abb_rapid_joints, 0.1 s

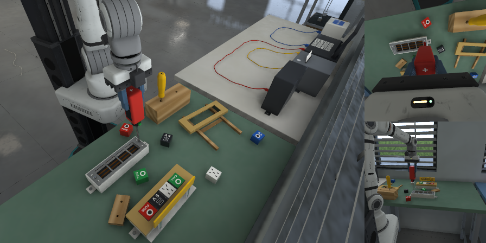R joints 35 1 108 1 71 -17, 395 -230 227, 0 1 -100, 30 95 1, 42. Torso joints 372. Camera 690 -591 631, -25 64 -72, 90 43 7
MoveAbsJ [34.7,1.5,108.4,0.6,70.8,-17.5], vmax, fine, tool0;
g_MoveTo 41.7;
Set_torso [372.0];

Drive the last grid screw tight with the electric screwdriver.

MoveAbsJ [34.6,1.8,109.0,0.4,69.9,-17.3], vmax, fine, tool0;
g_MoveTo 31.8;
